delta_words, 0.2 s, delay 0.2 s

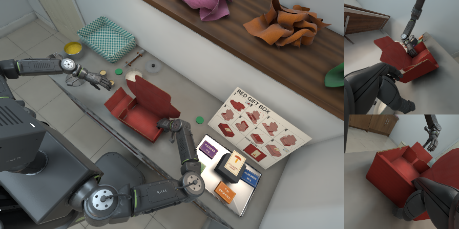R 24 952 323, -1 100 1, -85 -1 53, 26, tips 13 20 104, 18 59 105, 3 59 105, -10 59 103, -23 61 92. L -326 853 530, 35 93 -7, -91 36 19, 61, tips 13 -3 104, 18 -76 106, 3 -76 105, -11 -77 102, -23 -77 91. Base. Camera 967, 8 91 41, 100 -8 0

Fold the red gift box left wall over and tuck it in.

R right 1 down 7 near 1 tipright 1 close 1t500500500i500500500m500501500r500500500l500500500 L right 14 down 19 near 10 cw 1 close 3t500497500i500501500m500503500r500503500l500503501
